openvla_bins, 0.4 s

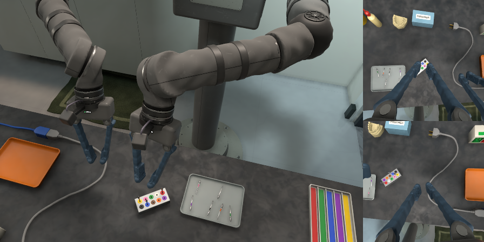R -217 93 704, -3 89 45, -100 -5 3, 14. L -80 131 625, -19 86 47, -90 -34 26, 16. Camera 722, 1 -62 -79

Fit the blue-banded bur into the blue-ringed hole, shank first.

done
